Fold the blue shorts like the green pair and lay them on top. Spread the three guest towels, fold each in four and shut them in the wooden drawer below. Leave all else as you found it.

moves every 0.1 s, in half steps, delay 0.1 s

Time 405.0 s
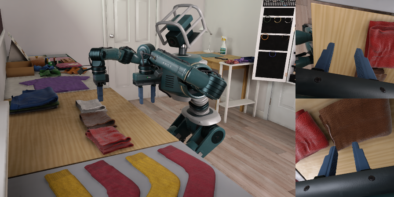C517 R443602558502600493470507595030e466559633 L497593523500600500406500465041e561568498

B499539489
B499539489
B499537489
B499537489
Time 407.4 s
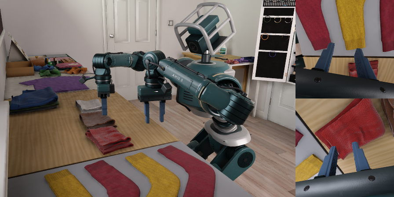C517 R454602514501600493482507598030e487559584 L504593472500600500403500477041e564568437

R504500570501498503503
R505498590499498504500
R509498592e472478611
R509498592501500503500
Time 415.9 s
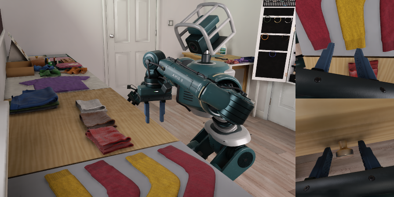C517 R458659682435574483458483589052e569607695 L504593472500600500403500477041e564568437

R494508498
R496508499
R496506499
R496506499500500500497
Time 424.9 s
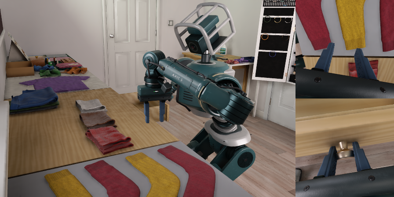C517 R514660709434573483458483589031e601576683 L504593473500600500403500477041e564568437

R514494504
R514494504
R516494505
R516494505
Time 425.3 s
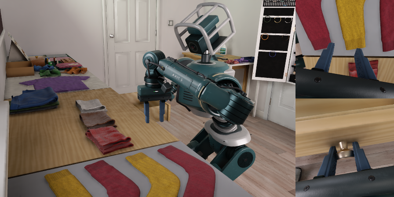C517 R516660710434573483458483589031e601574683 L504593473500600500403500477041e564568437

R516494505
R516494505
R516494505
R514494504
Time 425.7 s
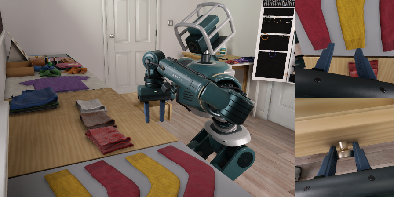C517 R518661711434573483458482589031e600573682 L504593473500600500403500477041e564568437

R514494504
R516494505
R516492505
R516494505
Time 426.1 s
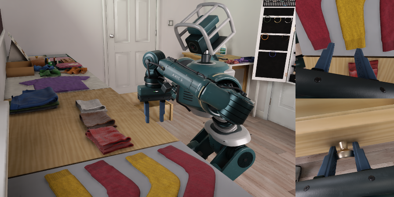C517 R521661712434573483458482589031e600572682 L504593473500600500403500477041e564568437

R516494505
R516494505
R516492505
R516494505500498500500
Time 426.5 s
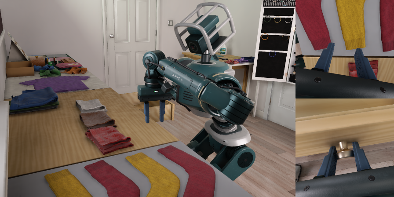C517 R523661714434573483458482589031e600571682 L504593473500600500403500477041e564568437

R516494505499498502500
R514494504
R514494504
R516494505
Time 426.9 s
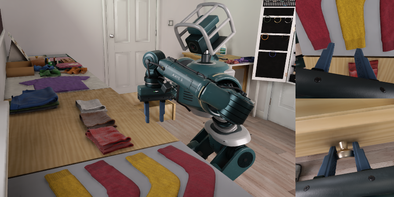C517 R525661715433573482457483589031e600570682 L504593473500600500403500477041e564568437

R516494505
R513494506
R513494506
hold
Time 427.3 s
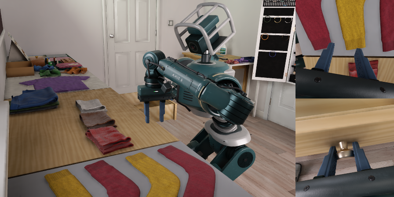C517 R527661716433572482457483589031e600570682 L504593472500600500403500477041e564568437

hold
hold
R500500500500500500500
hold
hold
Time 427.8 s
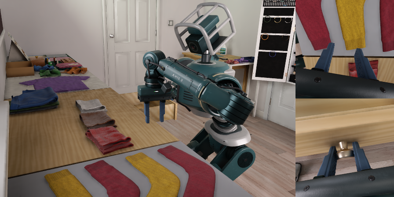C517 R527661716433572482457483589031e600570682 L504593472500600500403500478041e564568437

hold
R502496501
R503496502501500498509e493486503
R503494502e493486503
R503494502499500497514
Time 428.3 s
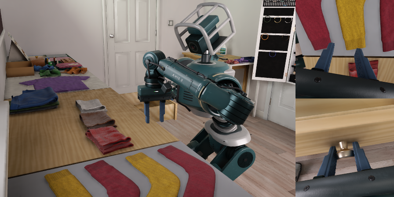C517 R528660716434573482457483589032e600569682 L504593472500600500403500477041e564568437

hold
R500500500501500498514
R501498498502502497500
R503496499503502492500
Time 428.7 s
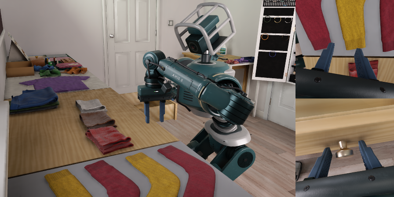C517 R528660716435574483457483589054e599567683 L504593472500600500403500477041e564568437

R504490501503502488500
R502484501505502484500e489464498
R502476504508502481500e489462495
R503472507506504480500e483456496
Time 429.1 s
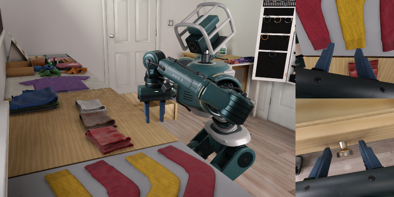C517 R529657716443581487457484589054e597561683 L504593472500600500403500478041e564568437

R501470506505504482500
R501470506505502482503
R502470508506502480500
R500468512507502478503e462450496
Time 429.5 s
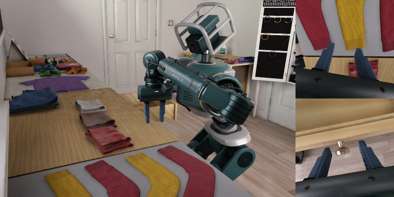C517 R529651718455589492457487589057e592550682 L504593472500600500403500477041e564568437

R497466512505502477500
R496464514505502477500
R493464514504502479500e453458495
R491466513504504479500e460466495
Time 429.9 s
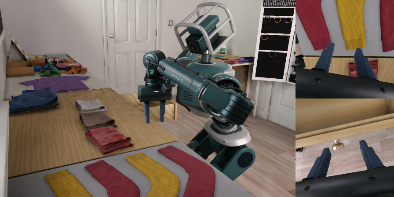C517 R529643720471596497456490589058e581539681 L504593472500600500403500477041e564568437

R492466512504504479503
R491468506505502482500
R484472499503500485500e467478492
R479474496500500488500e479488496
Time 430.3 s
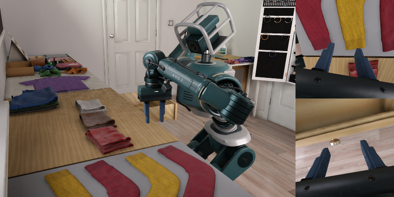C517 R527636722485599500457493590061e572531679 L504593472500600500403500477041e564567437

R473476494499500490500e479490498
R466478490499500490500e478492500
R459480485499500490500e482496502
R456480483501500491500e482500505
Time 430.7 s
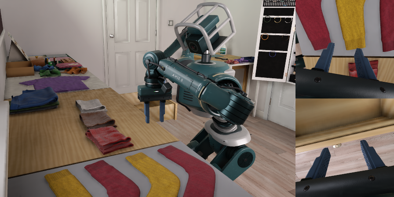C517 R520631720494600500457497590061e567529679 L504593472500600500403500477041e564568437

R454482479501500491500e486506510
R454484479499502490500e482506510
R472490489
R491498496
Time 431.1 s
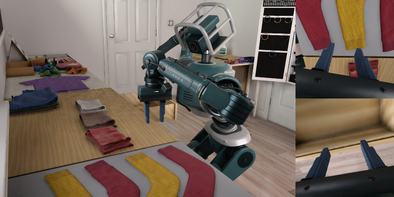C517 R510627716501600500457500590061e562529680 L504593472500600500403500477041e564568437

hold
hold
R473490482e503506507
R445478466e503514514
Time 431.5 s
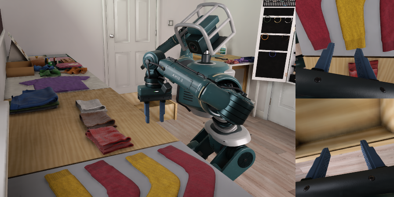C517 R509626715501600500457500591061e562529681 L504593472500600500403500478041e564568437

R435474460e493516514
R435476460500502500500e481510511
R437478461e478512515
R437480458e475514517
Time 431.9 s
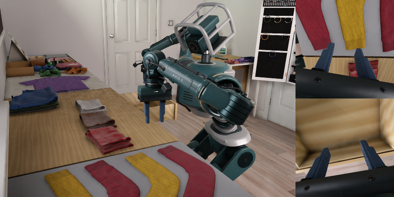C517 R495621706501600500458500591061e560532683 L504593472500600500403500477041e564568437

R437482458501502503500e467508510
R435482457e459502504
R438484457e455502504
R438486457e450502503
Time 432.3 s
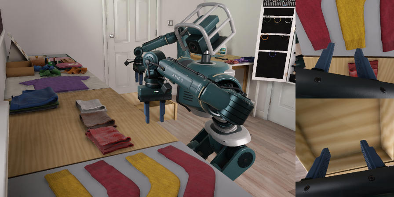C517 R482616697500600501459499591061e552534686 L504593472500600500403500477041e564568437

R436488455
R437492454499502502500
R436494451497502501500
R435494450e438506493
